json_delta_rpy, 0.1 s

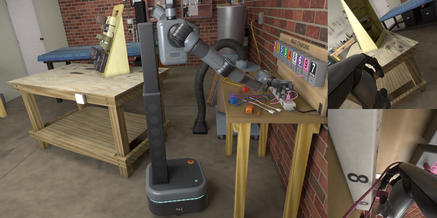R 664 -283 919, -16 -88 -45, 93 -29 23, 4, tips 15 31 107, 25 58 109, 6 45 63, -14 43 57. L 181 524 1061, -5 17 -98, 81 -56 -14, 14, tips 17 -25 108, 26 -67 109, 6 -44 75, -13 -40 66. Base. Camera -87 -1498 1438, 3 92 -39, 99 -6 -8

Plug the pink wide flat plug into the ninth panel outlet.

{"right": {"grip": 0.00}}
